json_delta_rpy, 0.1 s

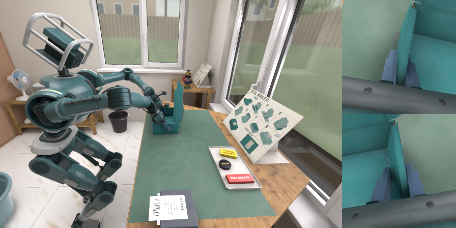R 567 -43 823, 59 -4 -81, 1 -100 6, 25. L 572 190 809, 57 -1 -82, -1 -100 0, 9. Base. Camera 460 -866 1329, 13 89 -44, 99 -13 3

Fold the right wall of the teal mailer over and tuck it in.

{"right": {"position": {"x": 0.0, "y": 0.1, "z": 2.1}, "rotation": {"roll": 0.6, "pitch": 0.1, "yaw": 0.1}, "grip": 0.15}, "left": {"grip": 0.00}}
